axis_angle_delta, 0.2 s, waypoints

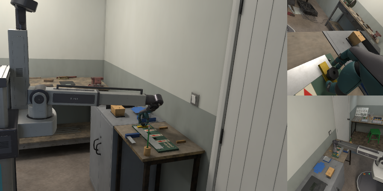R 765 17 47, 1 0 -100, -44 90 -1, 42, tips 15 19 122, 24 76 123, 6 76 123, -8 32 78, -18 32 70. Base. Camera -11 -1730 739, 39 89 -24, 92 -38 7

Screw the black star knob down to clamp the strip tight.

position: 0.1 0.0 0.0; rotation: 0.04 0.07 1.00 10.2; gripper: 3.8; thumb: 0.0 0.3 0.0; index: 0.0 -0.6 0.0; middle: 0.0 -0.3 0.0; ring: 0.0 0.0 -0.1; little: 0.1 0.0 0.0
base: 0.0 0.0 0.0
